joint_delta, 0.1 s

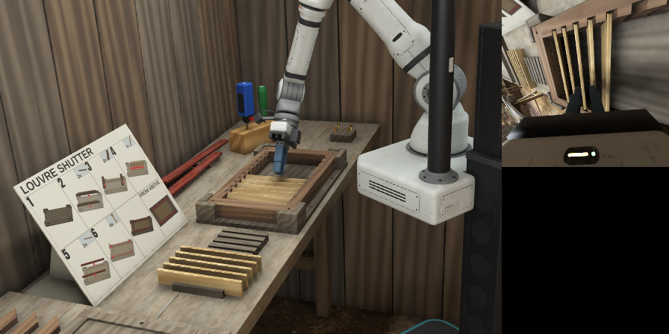R joints -31 35 127 63 40 -61, 342 314 84, -32 47 -82, 46 -68 -57, 16. Torso joints 529. Base. Camera -1086 1289 769, 79 -49 -36, -55 -83 -7

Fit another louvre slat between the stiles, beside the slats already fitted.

R400481507518434575500 B500500500
